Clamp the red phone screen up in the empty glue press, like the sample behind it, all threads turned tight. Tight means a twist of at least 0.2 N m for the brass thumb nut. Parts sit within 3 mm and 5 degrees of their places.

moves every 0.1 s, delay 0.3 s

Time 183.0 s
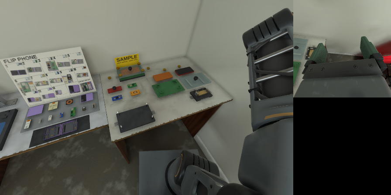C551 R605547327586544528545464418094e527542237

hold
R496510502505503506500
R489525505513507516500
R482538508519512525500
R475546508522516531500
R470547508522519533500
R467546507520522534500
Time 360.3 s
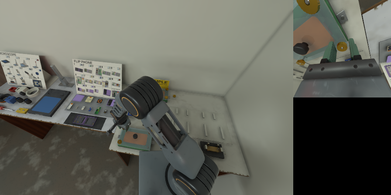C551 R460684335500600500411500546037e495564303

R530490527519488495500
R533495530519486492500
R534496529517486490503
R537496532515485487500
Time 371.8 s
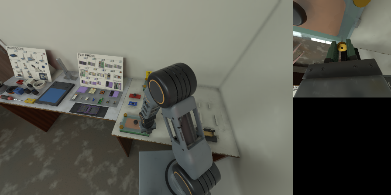C551 R499683329500600500596500529025e514553304

R500501500500501500500
R500501500500518500500
R500501500500542500500
R500501500500555499500
R500501501500559499500
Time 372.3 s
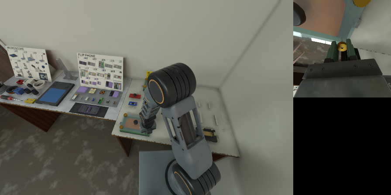C551 R499683329500600500596500529024e514553305

R500501501500559499500
R500501501500559499500
R500501501500559499500
R500501501500559499500
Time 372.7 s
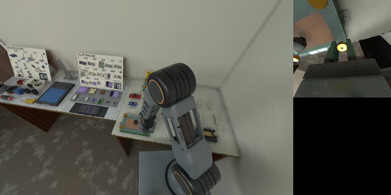C550 R499683329500600500590500456025e514553305

R500501501500559499500
R500501501500560499500
R500501501500560499500
R500501501500559499500
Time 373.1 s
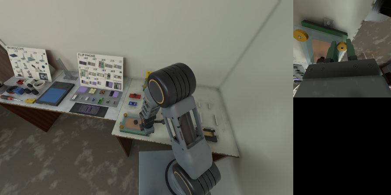C550 R499683329500600500522500403024e514553305

R501501501500559500500
R501501501501560500500
R501501501501559499500
R501501501500559499500
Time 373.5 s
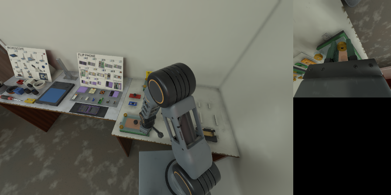C550 R499683329500600500438500422024e514553305

R501501501500559499500
R501501501500559499500
R501501500500559499500
R501501500500559499500
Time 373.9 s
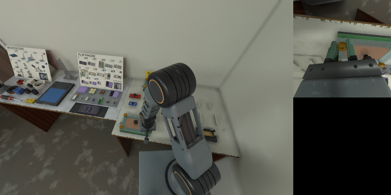C550 R499683329500600500400500500024e514553305

R501501500500560499500
R501501500500560499500
R501501500500559499500
R501501500500560499500
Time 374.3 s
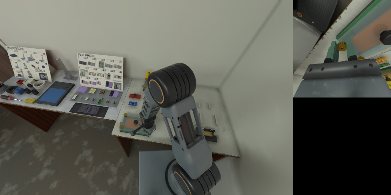C550 R499683329499600500437500578024e514553305

R500501500500560499500
R500501500500558499510
R500501500499541499508
R500501500499518500500
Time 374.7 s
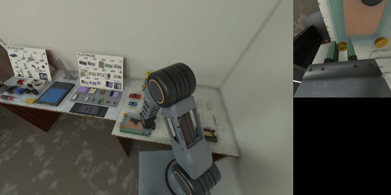C550 R499683329499600500522500598024e514553305

R500501500500504500500
hold
hold
hold
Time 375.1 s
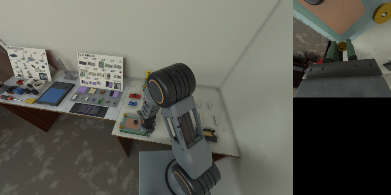C551 R499683329500600500573500568029e514554305

hold
R500500500500475500500
R501500500500450500500
R501500500500442500500
R500500500500442501500
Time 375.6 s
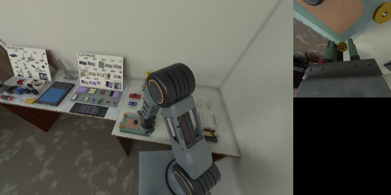C551 R499684329500600500573500568032e514554305

R500499500500442501500
R500499500500441500500
R500500500500441500500
R500501500499441500500
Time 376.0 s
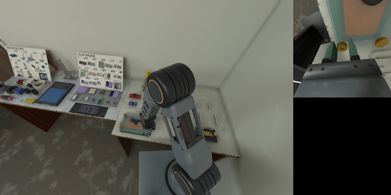C551 R499684329500600500500500600032e514554305

R501500500499441500500
R500500500500442501500
R500500500500442501500
R500500500500441500500
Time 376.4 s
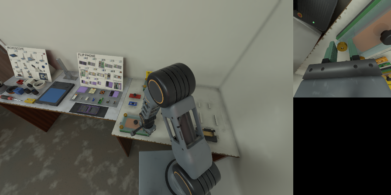C551 R499684329500600500422500563032e514554305

R500500501500441500500
R500500500500441500500
R500500500500441500500
R500499500500442501500
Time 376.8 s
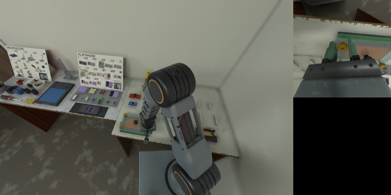C551 R499684329500600500402500478032e514554305

R500499500499442501500
R500500500500441500500
R500501500500441500500
R500500500500442500500
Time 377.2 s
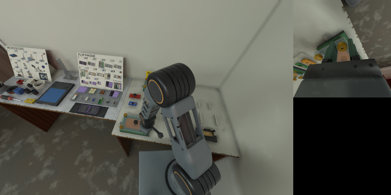C551 R499684329500600500456500410032e514554305

R500500500500441500500
R500500500500441501500
R500500500500442501500
R500499500500442500500
